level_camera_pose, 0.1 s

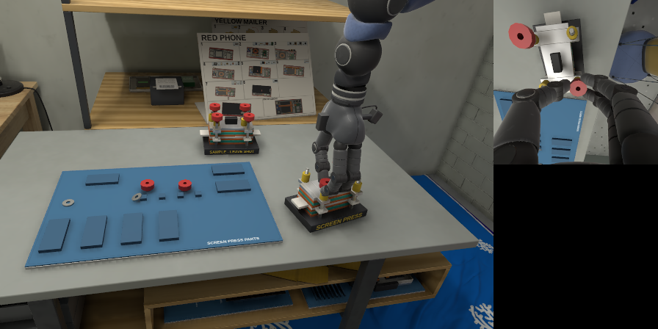R 200 404 619, 0 100 1, 27 1 -96, 17, tips 0 -19 176, 15 17 177, -15 23 178. Base. Camera 522, 4 52 85, 100 -7 0
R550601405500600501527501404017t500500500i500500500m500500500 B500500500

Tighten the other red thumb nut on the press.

R550601405500600501531501405002t500527487i500483493m500477491
